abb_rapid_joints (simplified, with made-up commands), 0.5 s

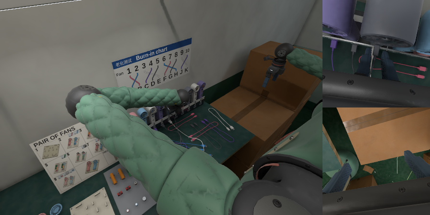R joints -34 63 43 118 72 -104 9, 462 -700 245, 0 0 -100, 0 -100 0, 110. L joints 90 17 -115 105 -128 69 -78, 738 -90 127, 47 1 -88, -1 -100 -1, 21. Torso joints 794. Base. Camera 122 372 842, 64 -40 -66, -57 -82 -5
T_ROB_R: MoveAbsJ [-34.4,63.3,42.7,118.2,72.5,-104.2,9.1], v10, fine, tool0;
T_ROB_R: g_MoveTo 110.0;
T_ROB_L: MoveAbsJ [89.8,16.8,-115.4,105.5,-128.4,69.0,-78.2], v10, fine, tool0;
T_ROB_L: g_MoveTo 21.0;
Set_torso [793.8];
Set_base [0.0,0.0,0.0];

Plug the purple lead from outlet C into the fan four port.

T_ROB_R: MoveAbsJ [-34.4,63.4,42.6,118.2,72.5,-104.1,9.2], v10, fine, tool0;
T_ROB_L: MoveAbsJ [89.9,24.7,-117.3,114.8,-132.1,71.3,-73.1], v200, fine, tool0;
